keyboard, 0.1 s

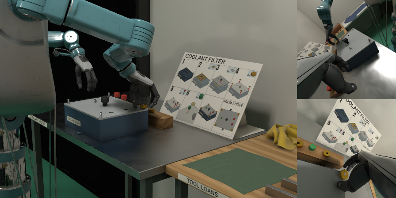R -20 404 1548, 0 100 0, 98 0 20, 44, tips 15 17 124, 24 76 125, 6 76 125. L -275 388 1786, 0 100 0, -74 0 68, 50, tips 15 -14 124, 22 -79 125, 4 -79 125. Base. Camera 511, 0 24 97, 100 0 0

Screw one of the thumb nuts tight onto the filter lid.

R> f1 q7 x1
